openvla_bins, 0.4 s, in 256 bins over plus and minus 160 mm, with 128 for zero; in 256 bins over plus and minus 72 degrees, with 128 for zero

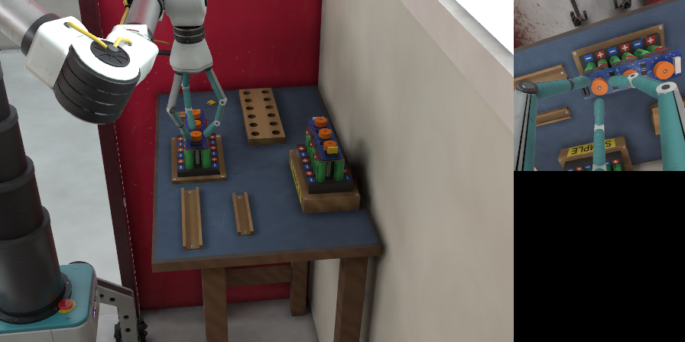R -127 -84 1417, 1 84 55, 64 -42 64, 32, tips 0 -22 199, 19 11 199, -19 11 199. Camera 804, -1 -84 -55

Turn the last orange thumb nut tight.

128 130 129 128 128 128 46 128 128 128 128 128 128 128 128 128
